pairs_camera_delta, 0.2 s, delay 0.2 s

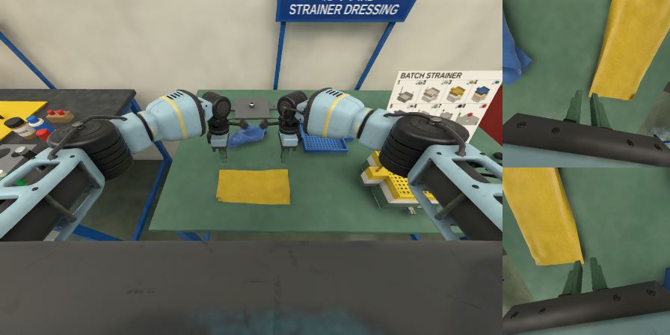R 126 -38 652, 0 73 68, 0 -68 73, 16. L -106 -37 652, 1 73 69, 0 69 -73, 16. Base. Head 0 54. Camera 572, 0 -58 -81

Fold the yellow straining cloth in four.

R: position x=+4 y=+1 z=-10 rotation rx=+1.8 ry=+3.4 rz=+3.7 grip=+19 | L: position x=+1 y=+1 z=-6 rotation rx=+0.5 ry=+0.0 rz=+0.0 grip=+19 | base forward=+0 left=+0 turn_left=+0.0 | head pan=-0.1 tilt=+0.0
